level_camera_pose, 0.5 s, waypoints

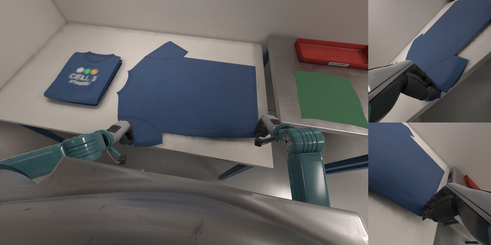R 301 543 234, 0 100 0, 18 0 98, 0, tips 16 39 125, 22 51 126, 5 51 124. L -217 543 208, 0 100 1, -18 1 -98, 0, tips 14 -38 125, 21 -51 126, 2 -48 124. Base. Camera 585, 0 89 46, 100 0 0
R575636308500600500518500598000t500500500i500500500m500500500 L446636302500600501482501402000t500500500i500500500m500500500 B500500500

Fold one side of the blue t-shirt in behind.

R575636307500600500518500598000t504539479i496472485m500489494 L446636300500600501482500402000t506461479i497527486m503509494
